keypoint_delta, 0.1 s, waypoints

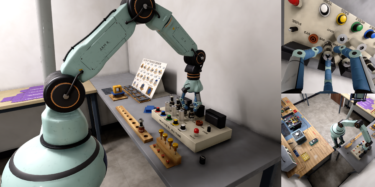R 244 366 790, 0 100 -1, -32 1 95, 35, tips 0 -26 146, 22 12 146, -22 12 146. Base. Camera 493, -2 33 94, 100 5 0

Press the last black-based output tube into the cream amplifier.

R500499500502501493497501507t500497500i503502500m497502500 B500500500
